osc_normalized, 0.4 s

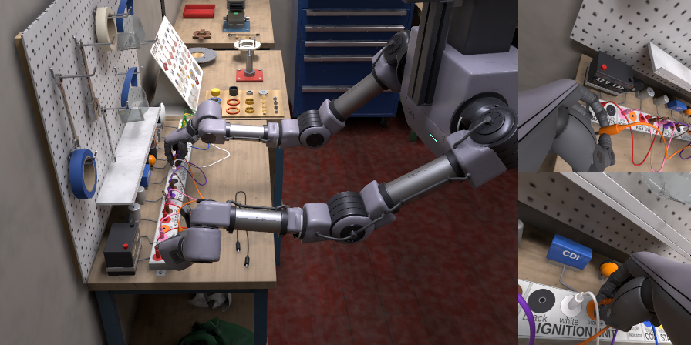R 669 -461 48, 8 -2 -100, 85 -53 8, 0, tips 15 40 124, 21 57 126, 5 54 126, -12 42 57, -28 40 53. L 676 -2 120, -29 -86 -42, -86 5 51, 1, tips 15 -34 108, 22 -56 109, 5 -45 63, -12 -43 56, -28 -40 51. Base. Camera 682 1027 1000, -16 -81 -56, -98 19 0

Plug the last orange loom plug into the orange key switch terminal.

[-0.011, 0.023, -0.028, 0.000, 0.000, 0.000, 1.00, 0.006, 0.026, -0.024, 0.000, -0.020, -0.006, 0.000, -0.016, -0.012, 0.000, 0.000, 0.000, 0.000, 0.000, -0.007, 0.000, 0.000, 0.000, 0.000, 0.000, 0.000, 1.00, 0.000, 0.000, 0.000, 0.000, 0.000, 0.000, 0.000, 0.000, 0.000, 0.000, 0.000, 0.000, 0.000, 0.000, 0.000, 0.000, 0.000, 0.000]
